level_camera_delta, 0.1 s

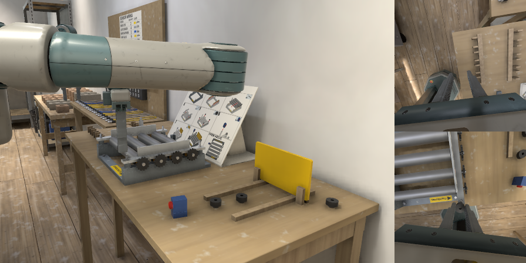R -214 258 858, 0 100 0, 29 0 -96, 28. L -534 181 1325, 0 100 0, 85 0 52, 43. Base. Camera 375, 0 24 97, 100 -1 0

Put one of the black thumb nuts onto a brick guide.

R511506503500500499488 L500500500500500500500 B500500500
